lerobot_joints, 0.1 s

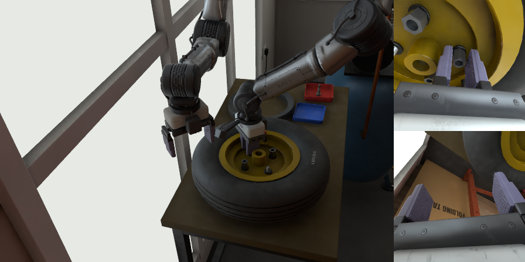R joints 21 4 -7 83 6 -103 -38, 523 -220 265, 0 0 -100, -70 71 0, 94. L joints 48 -11 -121 59 59 -55 -140, 322 -119 110, 0 0 -100, -78 -63 0, 23. Torso joints 658. Camera 1198 94 837, -74 -32 -59, -33 94 -10
{"right_j1.pos": 20.5, "right_j2.pos": 4.0, "right_j3.pos": -7.4, "right_j4.pos": 82.8, "right_j5.pos": 6.5, "right_j6.pos": -102.6, "right_j7.pos": -37.8, "right_grip.pos": 100, "left_j1.pos": 48.1, "left_j2.pos": -10.6, "left_j3.pos": -120.5, "left_j4.pos": 59.1, "left_j5.pos": 59.0, "left_j6.pos": -55.2, "left_j7.pos": -140.2, "left_grip.pos": 24, "t1.pos": 658.0}

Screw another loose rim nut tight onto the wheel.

{"right_j1.pos": 20.5, "right_j2.pos": 4.0, "right_j3.pos": -7.4, "right_j4.pos": 82.8, "right_j5.pos": 6.5, "right_j6.pos": -102.6, "right_j7.pos": -37.8, "right_grip.pos": 100, "left_j1.pos": 48.2, "left_j2.pos": -10.4, "left_j3.pos": -120.2, "left_j4.pos": 59.5, "left_j5.pos": 58.7, "left_j6.pos": -55.5, "left_j7.pos": -139.1, "left_grip.pos": 33, "t1.pos": 658.1}
